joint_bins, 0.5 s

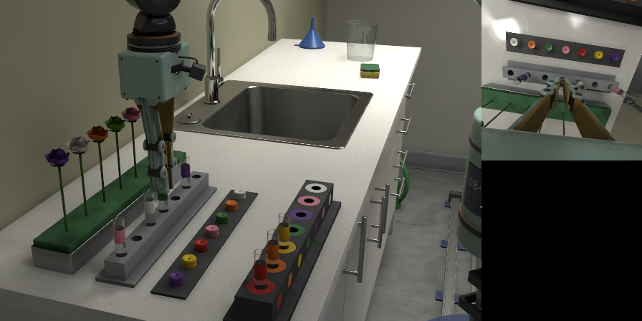R joints -3 47 79 0 54 42, 939 41 104, 0 0 -100, 64 77 0, 10. Torso joints 148. Base. Camera 1194 1057 562, -35 -86 -38, -93 37 0

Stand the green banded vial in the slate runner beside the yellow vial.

128 123 124 128 137 128 0 128 128 128 128
